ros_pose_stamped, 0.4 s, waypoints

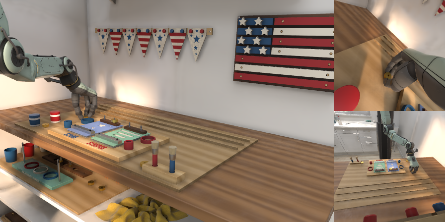R 459 490 28, 3 2 -100, 83 56 3, 20, tips 20 37 148, 30 76 149, 8 77 149, -13 49 76. Base. Camera 192 -825 380, 45 86 -24, 89 -45 2
pose: {position: {x: 0.4587, y: 0.4902, z: 0.0280}, orientation: {x: 0.469, y: 0.883, z: 0.013, w: 0.008}}
gripper: {position: 0.0197}
thumb: {thumb_x: 0.0198, thumb_y: 0.0373, thumb_z: 0.1476}
index: {index_x: 0.0299, index_y: 0.0758, index_z: 0.1493}
middle: {middle_x: 0.0083, middle_y: 0.0765, middle_z: 0.1490}
ring: {ring_x: -0.0134, ring_y: 0.0486, ring_z: 0.0760}
base: {forward: 0.0000, left: 0.0000, turn_left: 0.000}

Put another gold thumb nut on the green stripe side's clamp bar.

pose: {position: {x: 0.4587, y: 0.4902, z: 0.0353}, orientation: {x: 0.470, y: 0.883, z: 0.014, w: 0.008}}
gripper: {position: 0.0045}
thumb: {thumb_x: 0.0203, thumb_y: 0.0432, thumb_z: 0.1464}
index: {index_x: 0.0300, index_y: 0.0724, index_z: 0.1483}
middle: {middle_x: 0.0084, middle_y: 0.0725, middle_z: 0.1481}
ring: {ring_x: -0.0133, ring_y: 0.0497, ring_z: 0.0707}
base: {forward: -0.0001, left: 0.0000, turn_left: 0.000}
